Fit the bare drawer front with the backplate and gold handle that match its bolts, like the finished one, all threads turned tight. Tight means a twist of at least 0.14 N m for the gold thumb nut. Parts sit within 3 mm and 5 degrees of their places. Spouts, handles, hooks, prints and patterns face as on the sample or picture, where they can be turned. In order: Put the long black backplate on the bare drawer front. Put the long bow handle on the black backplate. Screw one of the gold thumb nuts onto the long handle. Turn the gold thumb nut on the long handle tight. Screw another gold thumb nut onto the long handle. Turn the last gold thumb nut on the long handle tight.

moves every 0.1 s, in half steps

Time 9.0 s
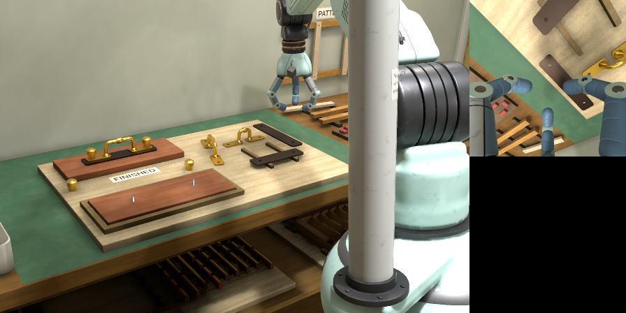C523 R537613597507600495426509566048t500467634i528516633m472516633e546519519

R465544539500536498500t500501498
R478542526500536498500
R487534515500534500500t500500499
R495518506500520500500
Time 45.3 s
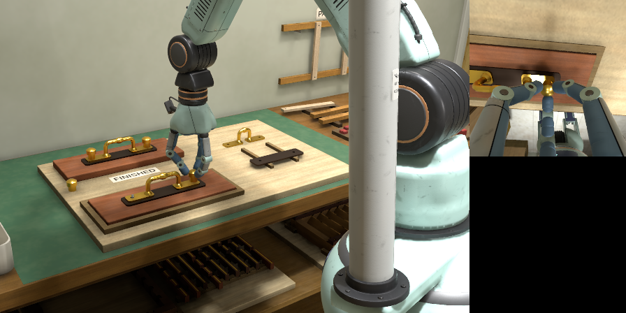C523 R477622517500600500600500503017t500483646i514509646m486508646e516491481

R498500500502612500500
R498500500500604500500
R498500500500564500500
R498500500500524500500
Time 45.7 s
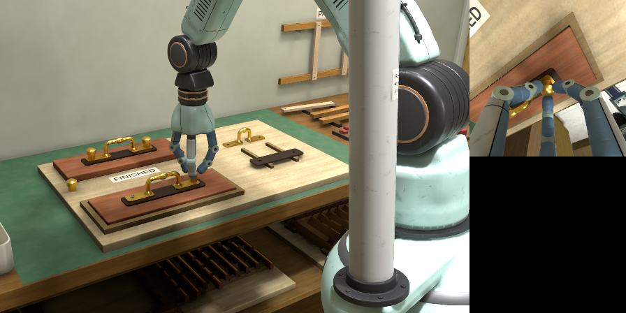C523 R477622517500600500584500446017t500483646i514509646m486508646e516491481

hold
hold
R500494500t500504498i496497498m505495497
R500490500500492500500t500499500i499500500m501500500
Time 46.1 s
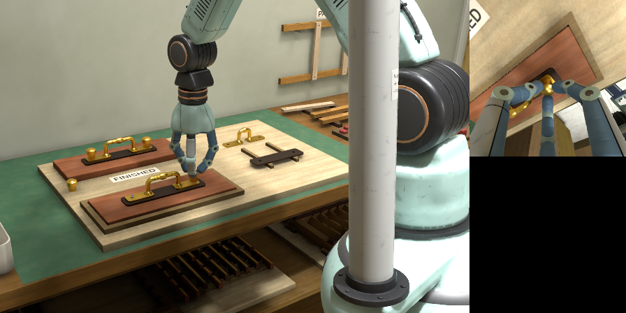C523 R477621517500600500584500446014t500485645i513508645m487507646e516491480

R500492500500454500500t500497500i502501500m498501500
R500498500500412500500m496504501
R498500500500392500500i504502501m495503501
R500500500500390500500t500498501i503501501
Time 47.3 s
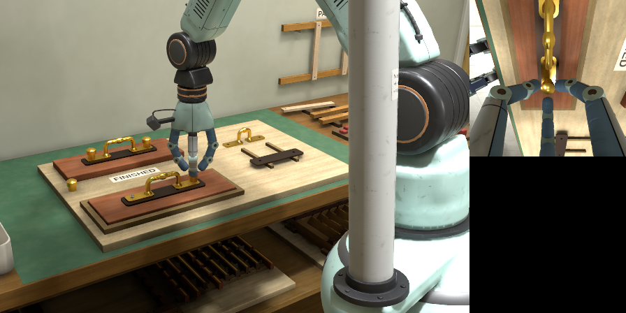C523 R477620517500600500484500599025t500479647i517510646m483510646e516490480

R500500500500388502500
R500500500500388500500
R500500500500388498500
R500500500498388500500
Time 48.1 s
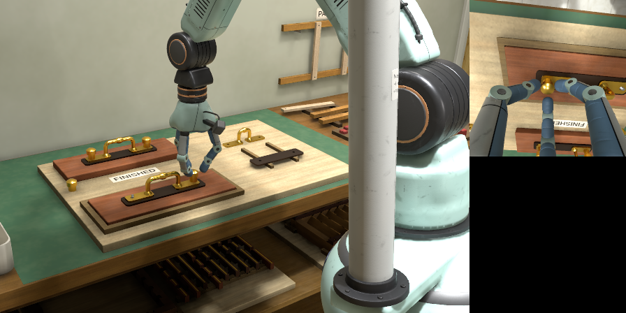C523 R477620517500600500403500475025t500479647i517510646m483510646e516490480

R500500500500390500500
R500500500500390500500
R500500500500390500500
R500500500498388500500
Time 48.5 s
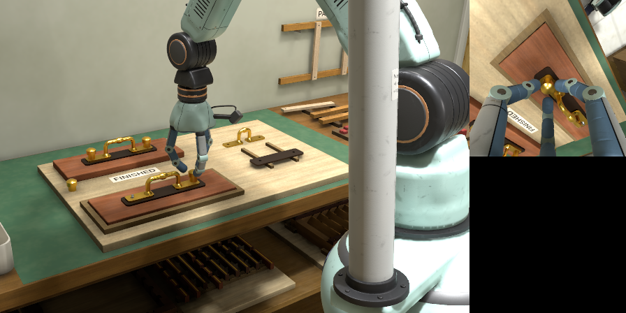C523 R477620517500600500453500412025t500479647i517510646m483510646e516490480

R500500500498388500500
R500500500500390500500
R500500500500390500500
R500500500500396500500
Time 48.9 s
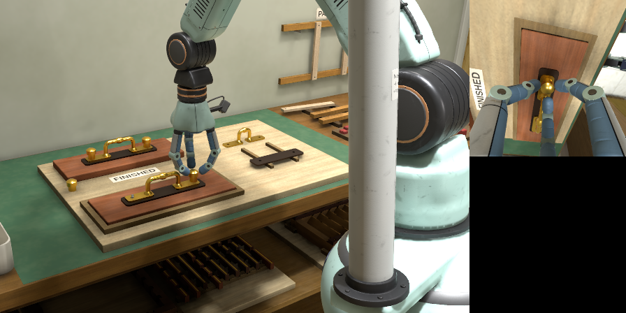C523 R477620517500600500524500403025t500479647i517510646m483510646e516490480

R500502500500426502500
R500504500500460500500
R500504500500484500500
hold
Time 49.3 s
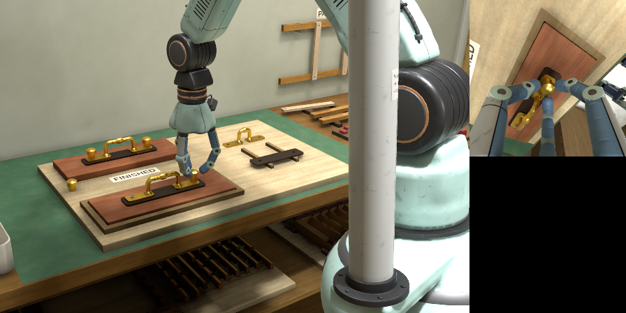C523 R476621517500600500558500418025t500479647i517510646m483510646e516490480

hold
R500500500500500500500
R500500500500502500500t500506499i496497500m504498500
R500504500500512500500
R500506500500528500500t500506500m504497500
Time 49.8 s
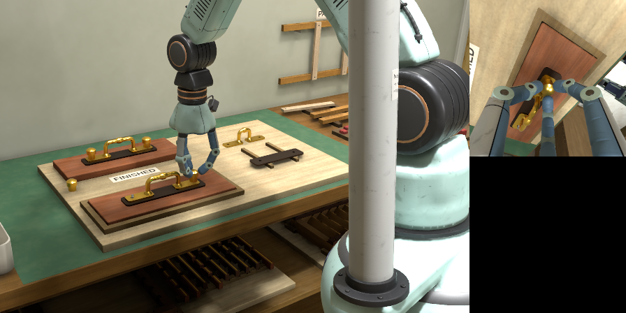C523 R476621517500600500555500416019t500483646i515509647m485509647e516491480

R500504500500562500500t500499500i501500500m504497500
R502504500500594500500t500502499i496498498m503497498
R502504500500608500500t500505497i492496496m507496496
R500504500500612500500m506496496
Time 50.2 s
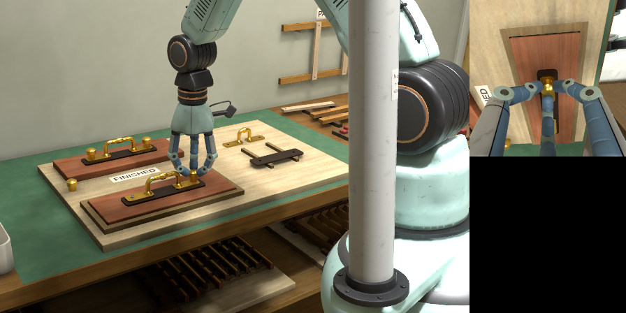C523 R477621517500600500498500400017t500483646i515508646m486508647e516491480

R500502500500612498500i493497497
R500502500500612498500
R500502500500612500500
R500502500500612500500
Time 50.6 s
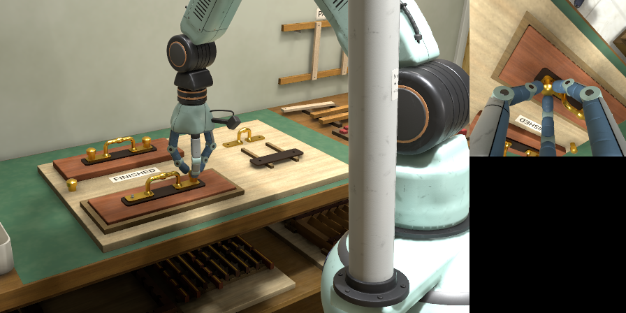C523 R477621518500600500418500442016t500484646i515508646m486508646e516491480

R500502500500612500500
R500502498500612500500
R500502498500610500500
R500502500500608500500
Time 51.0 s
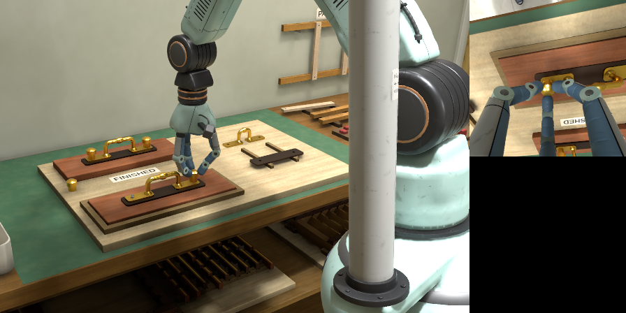C523 R477621518500600500402500521016t500484646i514508646m486508646e516491481

R500502500500610500500
R500502500500612500500
R500502500500610500500
R500502500500610500500
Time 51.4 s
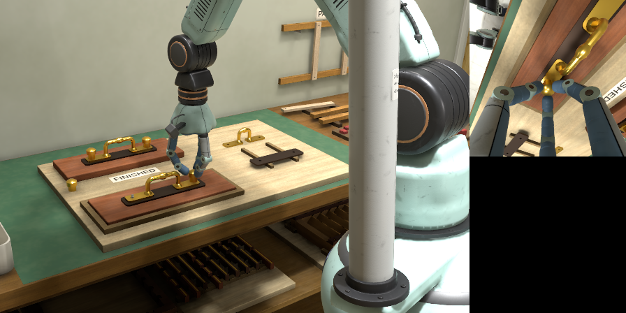C523 R477621518500600500449500586016t500484646i514508646m486508646e516491481

R500502500500612500500
R500502500502612498500
R500502500502610498500
R498502500500610500500
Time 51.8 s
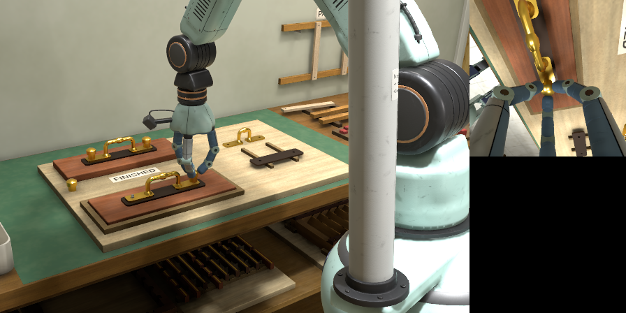C523 R477621517500600500529500596016t500484646i514508646m486508646e516491480

R500502500500610500500
R500502500500610500500
R500502500502612500500
R500502500502612500500
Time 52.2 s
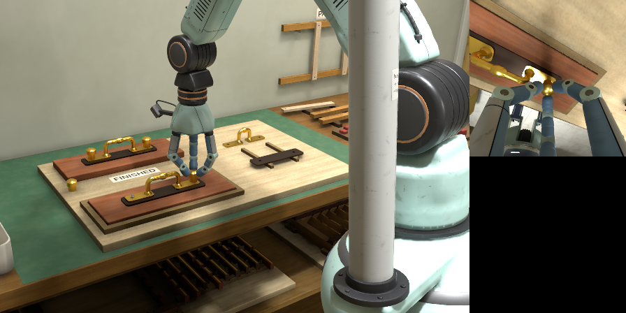C523 R477621517500600500590500544016t500484646i514508646m486508646e516491481

R500502500500612500500
R500502500500612500500
R500502500500610500500
R500500500500604500500
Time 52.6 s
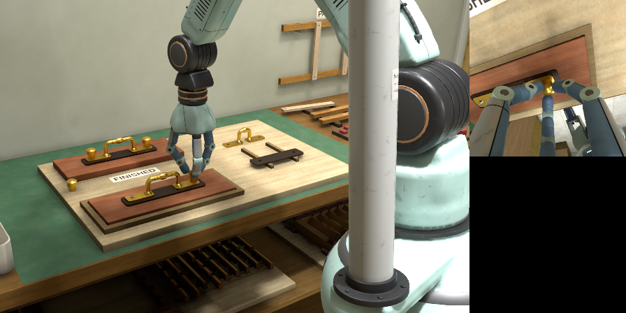C523 R477621517499600500593500464016t500484646i514508646m486508646e516491481

R500502500500564498500
R500502500500524498500
hold
hold
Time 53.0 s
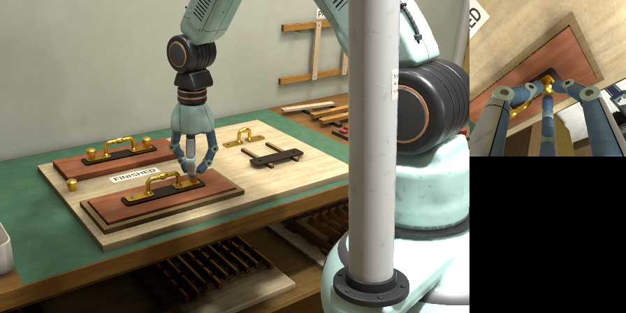C523 R477621517500600500584500446016t500484646i514508646m486508646e516491481

R500496500t500504498i496498498m504497498
R500490500500492500500t500501499i499499499m501499499
R500492500500454500500t500498500i502501500m498501500
R500498500500412500500t500494501i505503501m495504501
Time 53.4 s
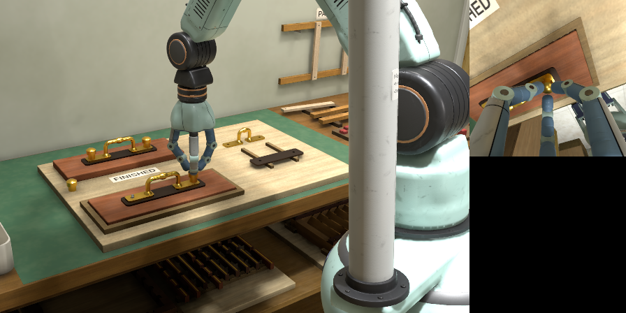C523 R477620517500600500595500467015t500484645i514507645m487507645e516490480

R500500500500394502500t500495501m495503501
R500500500500390502500i503502501
R500500500500390500500t500498501m498501501
R500500500500388500500
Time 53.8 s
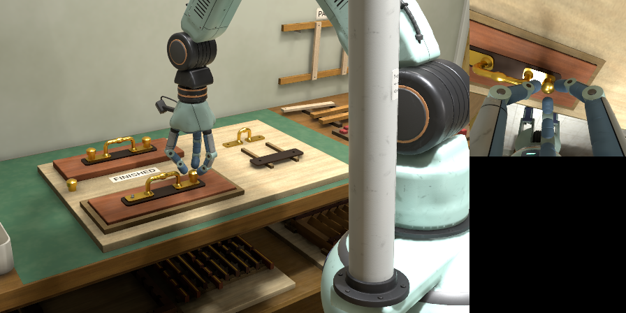C523 R477620517500600500593500538023t500480646i517510646m483510646e516490480

R500500500498388500500
R500500500498390500500
R500500500500390500500
R500500500500388500500
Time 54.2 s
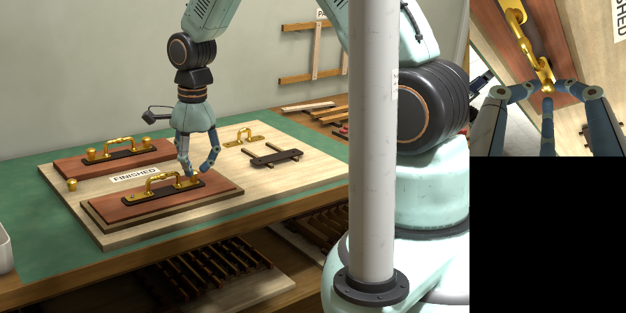C523 R477620517500600500525500597024t500479647i517510646m482510647e516490480

R500500500500388500500
R500500502498388500500
R500500500498390500500
R500500500500390500500
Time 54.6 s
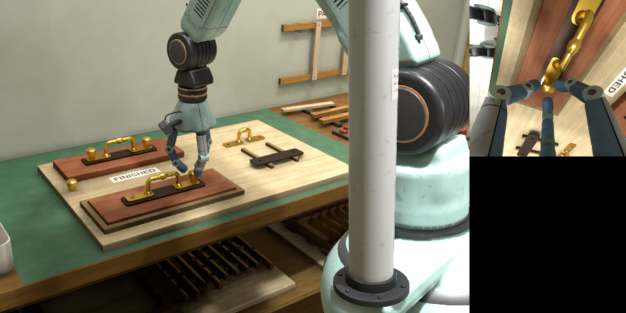C523 R477620517500600500445500584024t500479647i517510646m482510647e516490480

R500500500500388500500
R500500500500388500500
R500500500498388500500
R500500500498388500500
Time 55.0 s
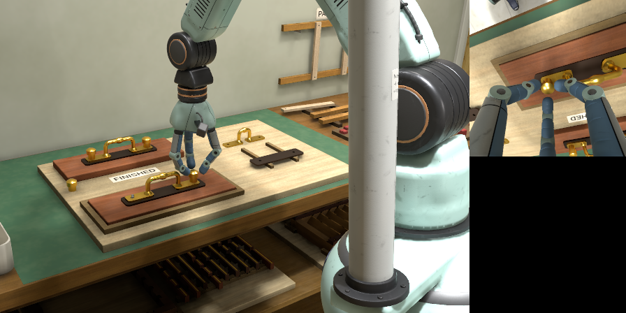C523 R477620517500600500401500515024t500479647i517510646m482510647e516490480

R500500500500390500500
R500500500500390500500
R500500500500390500500
R500500500500388500500
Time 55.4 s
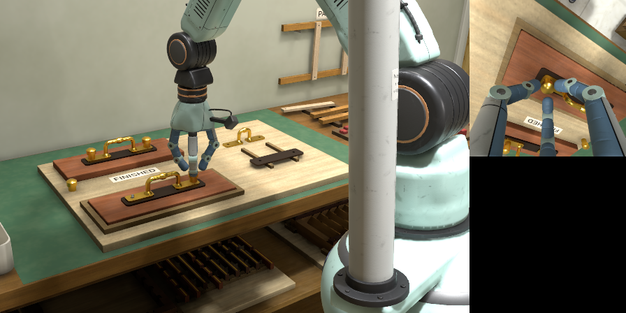C523 R477620517500600500416500446024t500479647i517510646m482510647e516490480

R500500500500390500500
R500500500498390500500
R500500500498390500500
R500500500500390500500
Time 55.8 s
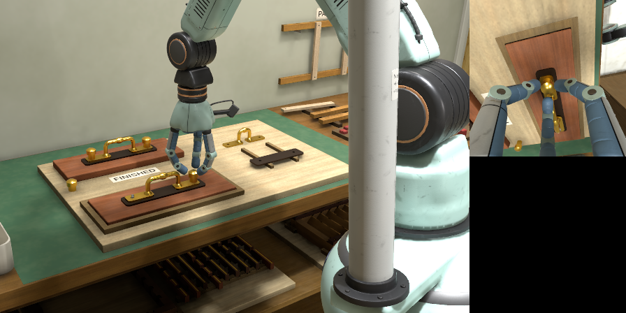C523 R477620517500600500493500400024t500479647i517510646m482510647e516490480

R500500500500390500500
R500500500500394500500
R500502500500426502500
R500506500500458500500
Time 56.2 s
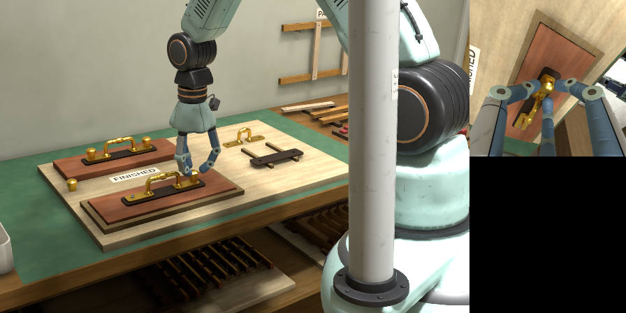C523 R477620517500600500555500416024t500479647i517510646m482510647e516490480

R500504500500484500500
hold
hold
hold
R500504500500512500500t500505500i496498500m504497500
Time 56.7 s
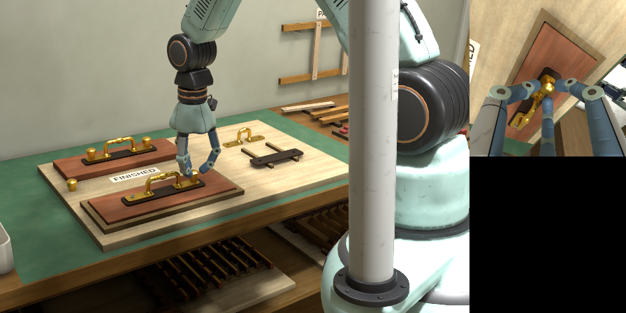C523 R477621517500600500558500419024t500479647i517510646m482510647e516490480

R500506500500530500500
R500504500500562500500t500505500m505497500
R500502500500592500500t500501500i499500500m501500500
R500502500500606500500t500504498i495498498m505497497
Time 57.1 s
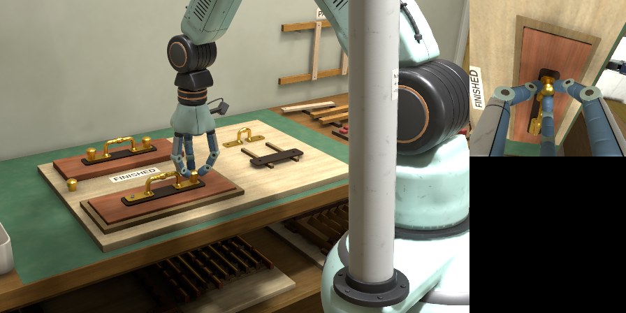C523 R477621517500600500519500402018t500483647i515508647m485509647e516491480

R500502500500612500500t500507497i491496496m509495495
R500502500500610500500t500509496i488494494m511493494
R500500500500610500500t500508496i490495495m509494495
R500500500500610498500t500505498i493497497m505496497
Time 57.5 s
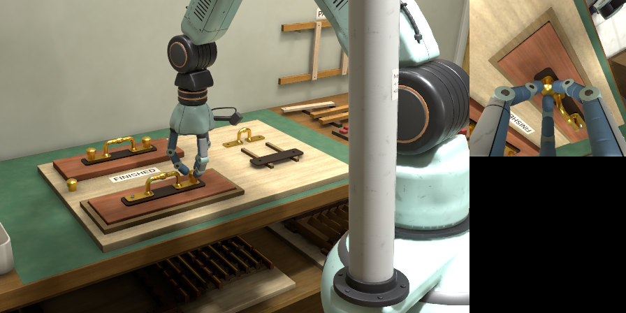C523 R477621518500600500440500420016t500484646i514508646m486508646e516491480

R500502500500612498500
R500502500500612500500
R500500500500610500500
R500502500500612500500
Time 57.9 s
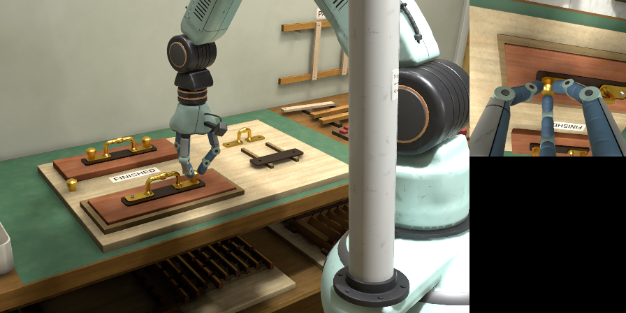C523 R477621518500600500402500480016t500484647i514508646m486508646e516491481

R500502500502610500500
R500500500502610500500
R500502500500610500500
R500502500500612500500
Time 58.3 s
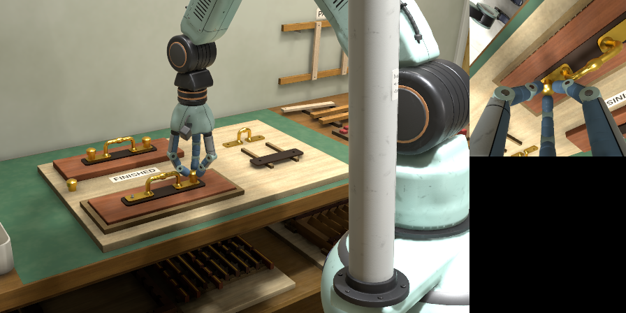C523 R477621517500600500425500566016t500484647i514508646m486508646e516491481

R500502500500612500500
R500502500500610500500
R500500500500610500500
R500500500502612500500
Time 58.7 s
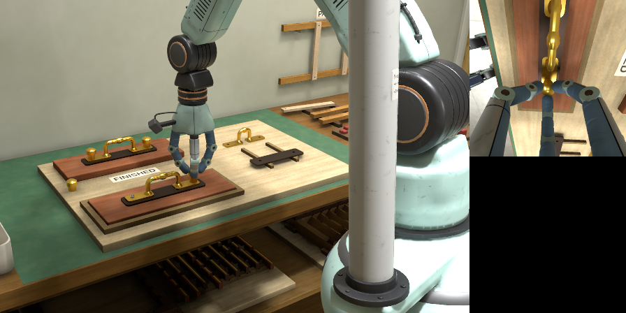C523 R477621517500600500498500600016t500484647i514508646m486508646e516491481

R500502500502610500500
R500502500500610500500
R500502500500610500500
R500502500500612500500
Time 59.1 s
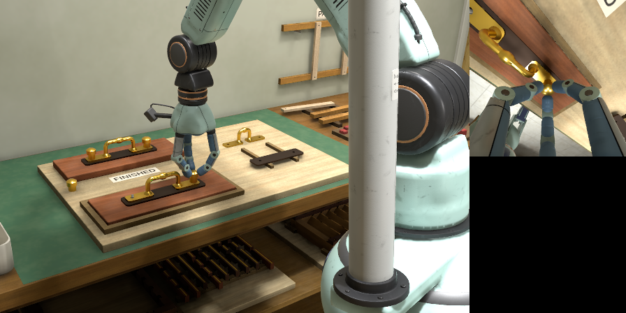C523 R477622517500600500572500569016t500484647i514508646m486507646e516491481

R500500500500612500500
R500500500500612500500
R500502500502610498500
R500502500502610498500m504498499
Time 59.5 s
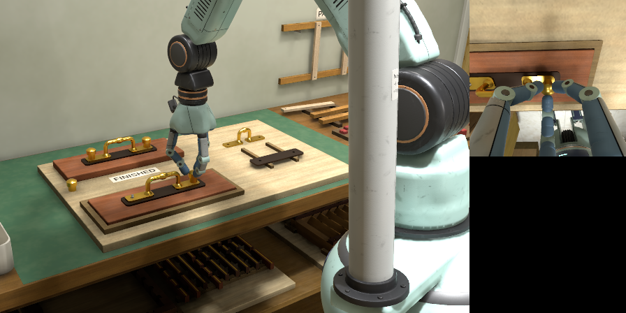C523 R477621517500600500600500493015t500484646i514508646m487507646e516491481

R500502500500602500500
R500502500500564500500
R500502500500524500500
hold
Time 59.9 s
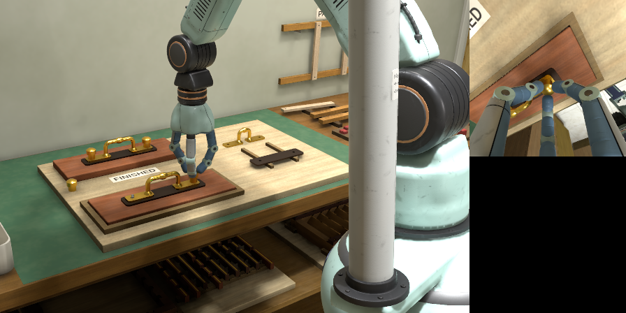C523 R477621517500600500584500446015t500484646i514508646m487507646e516491481

hold
R500496500t500502499i497498499m502499499
R500492500500492500500t500499500i500500501m501500500
R500494500500454500500t500497500i503502500m498501500
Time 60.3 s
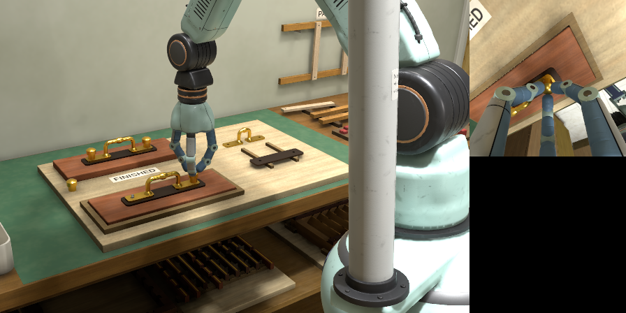C523 R477621517500600500585500448011t500486646i512507646m488507646e516490480

R500496500500412500500t500494501i505503501m495503501
R500498500500392500500i505503500
R500500500500388500500m496502500
R500500500500388500500m498501500
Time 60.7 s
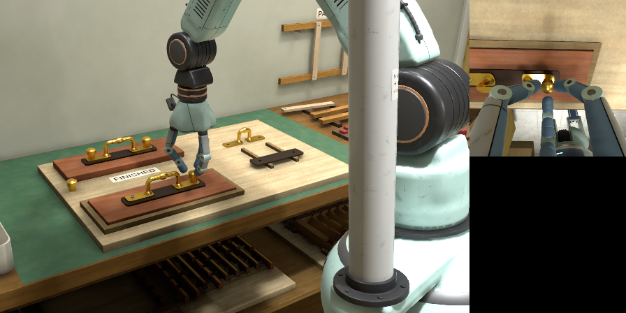C523 R477620517500600500598500518023t500480647i517510646m484510646e516490480

R500500500498388500500t500499500
R500500500498388500500
R500500500498390500500
R500500500500390500500
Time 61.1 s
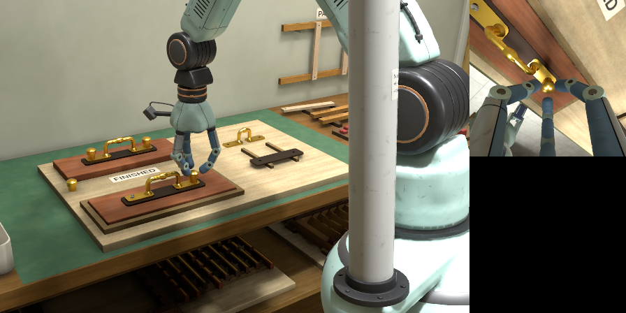C523 R477620517500600500561500579024t500479647i518510646m483510646e516490480

R500500500500390502500
R500500500498388502500
R500500500498388500500
R500500500500390500500
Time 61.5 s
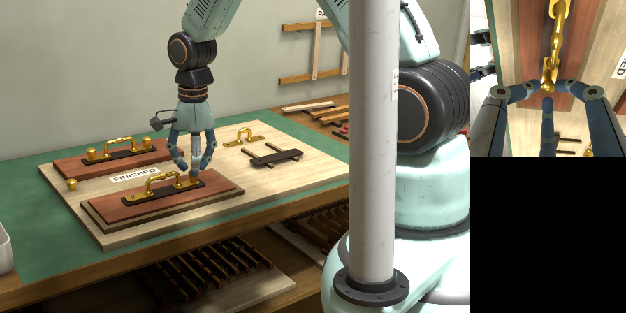C523 R477620517500600500472500596025t500479647i518510646m483510646e516490480

R500500500500390500500
R500500500500390500500
R500500500500390500500
R500500500500388500500
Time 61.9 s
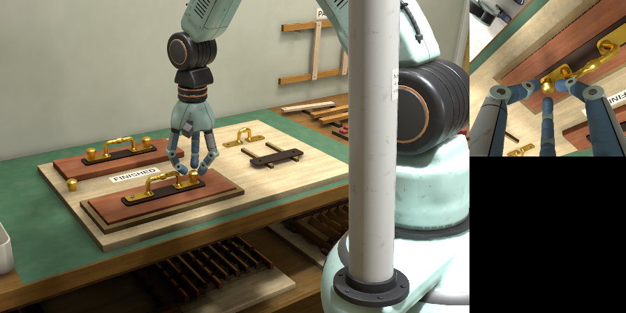C523 R477620517500600500411500546025t500479647i518510646m483510646e516490480

R500500500500388500500
R500500500498390500500
R500500500498390500500
R500500500500390500500
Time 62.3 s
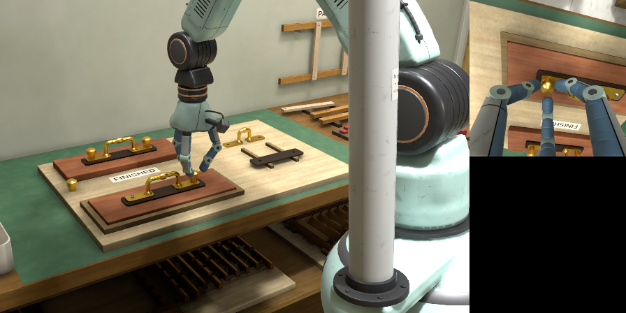C523 R477620517500600500406500465025t500479647i518510646m483510646e516490480

R500500500500390500500
R500500500500390500500
R500500500500390500500
R500500500500388500500
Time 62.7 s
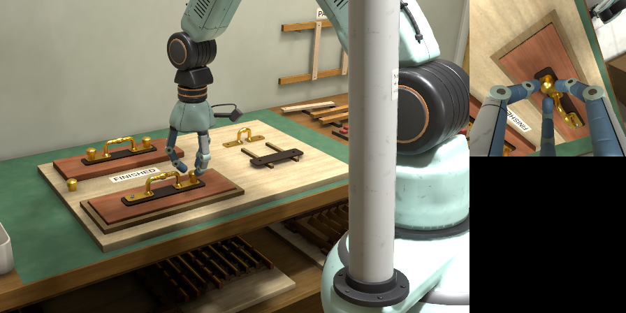C523 R477620517500600500453500412025t500479647i518510646m483510646e516490480

R500500500500388500500
R500500500500390500500
R500500500498396500500
R500504500498426500500
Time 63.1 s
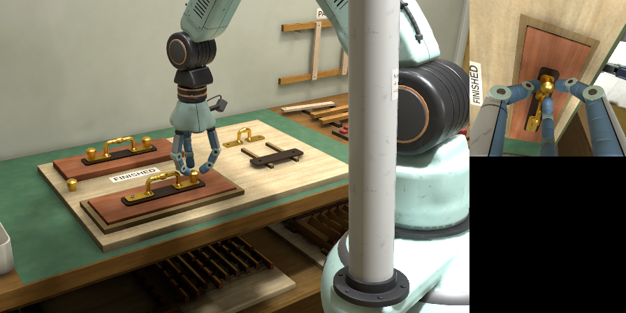C523 R477620517500600500542500409025t500479647i518510646m483510646e516490480

R500506502500460502500
R500504500500484502500
R500502500500496500500
R500500500
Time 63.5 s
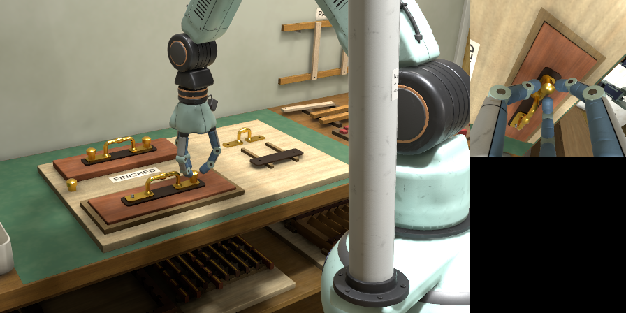C523 R477621517500600500558500419025t500479647i518510646m483510646e516491480

hold
R500500500500502500500t500505500i496498500m504498500
R500504500500512500500
R500506500500528500500t500505500
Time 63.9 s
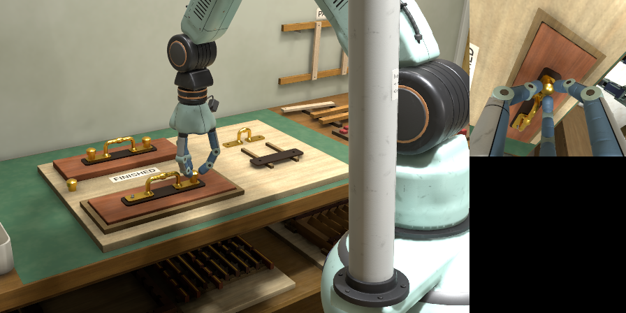C523 R477621518500600500553500415018t500483647i515509646m485509646e516491480

R500504500500562500500t500505500i496498500m504498500
R500502500500594500500t500502499i498499499m501499499
R500502500500608500500t500505497i494497497m505496497
R500502498500610498500t500505497i493496496m506495496
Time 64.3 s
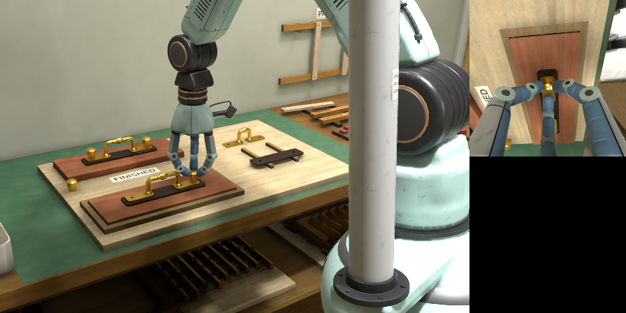C523 R477621518500600500487500401015t500485646i514508646m487508646e516491481

R500502498500612498500t500506498i493496497
R500502500500610500500m505496498
R500502500500610500500t500506498i494498498
R500502500500610500500
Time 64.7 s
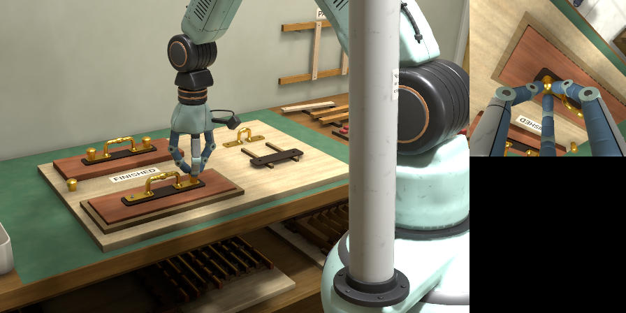C523 R477621518500600500418500443013t500485647i513507646m488507645e516491481

R500502500500610498500
R500502500500610498500
R500504498500612500500
R500504500502610500500
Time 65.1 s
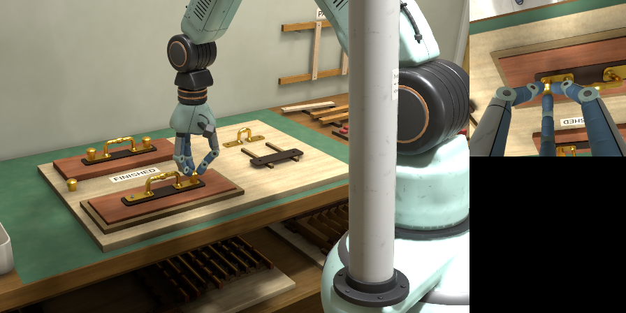C523 R477621517500600500402500522011t500486646i512507645m488507646e516491481

R500504500500610500500
R500504500500610500500
R500504500500612500500
R500504500500610500500
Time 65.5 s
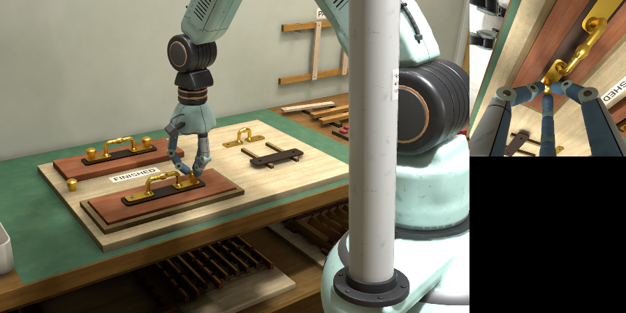C523 R477621517500600500450500587011t500486646i512507645m488507646e516491480

R500502500500610500500i497497498m504496498
R500502500500610500500
R500504500500610500500
R500504500500612498500
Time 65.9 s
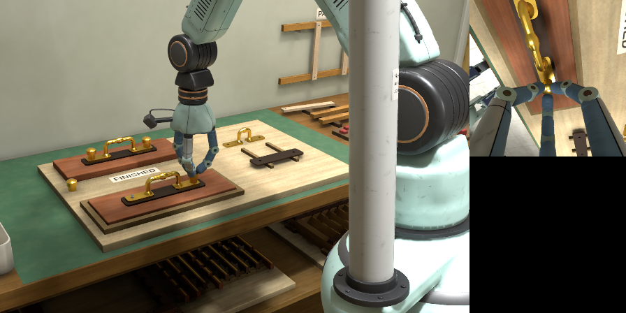C523 R477621517500600500530500596011t500486646i512506645m489507645e516491481

R500504500500610498500
R498504500502610500500
R500502500502610500500
R500502500500610500500
